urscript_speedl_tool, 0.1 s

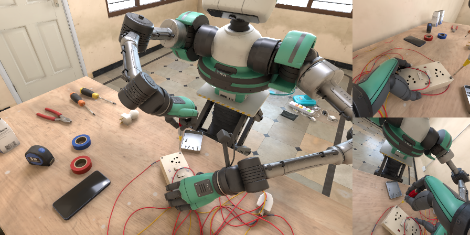R 17 403 463, 8 99 14, 82 -14 55, 0, tips 23 42 122, 25 57 126, 4 47 121, -10 41 57, -19 34 62. L 27 534 351, -23 82 52, 92 1 39, 70, tips 16 -4 125, 22 -88 126, 4 -89 125, -12 -90 121, -28 -85 109. Camera 562, 1 63 78, 100 -1 0

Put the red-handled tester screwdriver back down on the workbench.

speedl(in_tool([0.013, 0.006, -0.009, -0.14, -0.29, 1.95]), a=5) # right
rq_move(255) # right
set_thumb([0.000, 0.000, 0.000]) # right
set_index([0.000, 0.000, 0.000]) # right
set_middle([0.000, 0.000, 0.000]) # right
set_ring([0.000, 0.000, 0.000]) # right
set_little([0.000, 0.000, 0.000]) # right
speedl(in_tool([0.000, -0.001, 0.000, 0.00, 0.00, 0.00]), a=5) # left
rq_move(109) # left
set_thumb([0.000, 0.000, 0.000]) # left
set_index([0.000, 0.000, 0.000]) # left
set_middle([0.000, 0.000, 0.000]) # left
set_ring([0.000, 0.000, 0.000]) # left
set_little([0.000, 0.000, 0.000]) # left
